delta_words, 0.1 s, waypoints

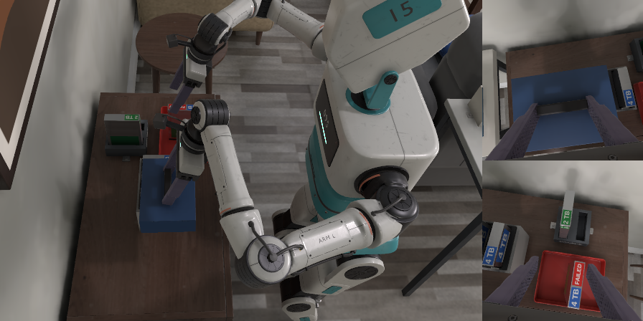R -100 968 925, -38 92 -3, -7 1 100, 82. L -85 927 603, -34 94 -3, -7 1 100, 79. Base. Camera 1206, 7 80 59, 100 -9 0

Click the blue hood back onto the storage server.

R right 4 up 3 away 18 tipaway 0 open 7 L left 9 away 29 tipaway 1 tipleft 1 close 10 B500500500
